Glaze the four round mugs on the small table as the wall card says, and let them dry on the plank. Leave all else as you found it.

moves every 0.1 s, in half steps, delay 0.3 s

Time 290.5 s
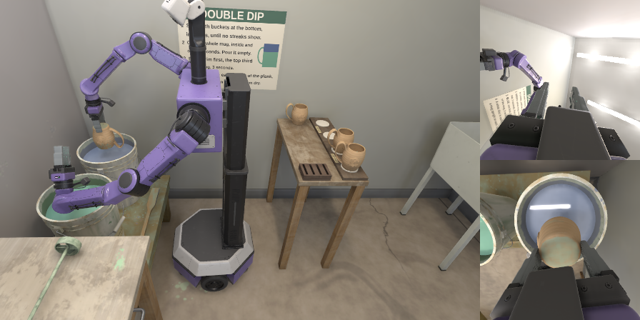C536 R328686559499600500480500598079e392580577 L333654472490420559513440421043e415663433

R502572496
R502552496
R503534499
R502518501
R500508500
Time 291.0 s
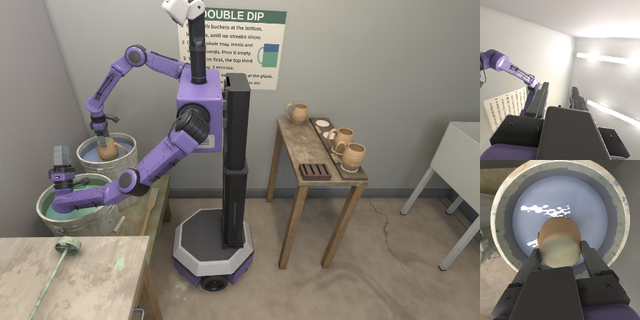C536 R328707559499600500480500598079e386593575 L333654471490420559513440421043e415663433

R500504500
hold
hold
hold
hold
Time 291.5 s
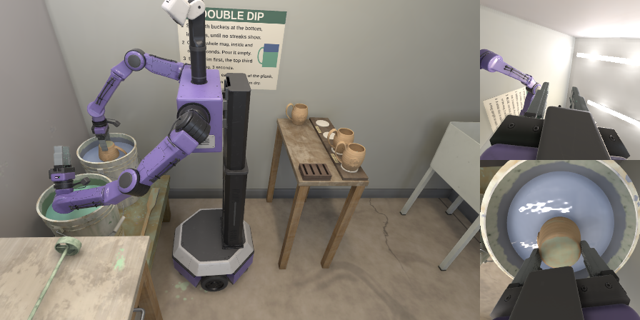C536 R328712559499600500480500598079e385597574 L333654471490420559513440421043e415663433

hold
hold
hold
hold
hold
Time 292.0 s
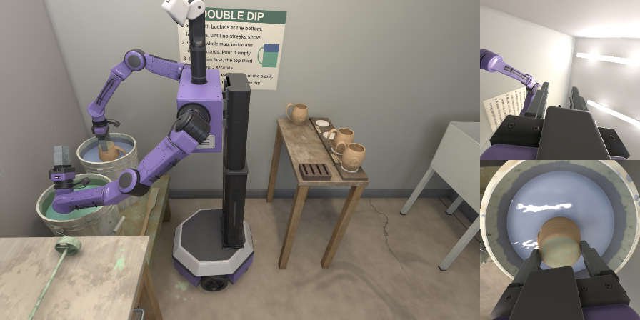C536 R328712559499600500480500598079e385597574 L333654471490420559513440421043e415663433

hold
hold
hold
hold
hold
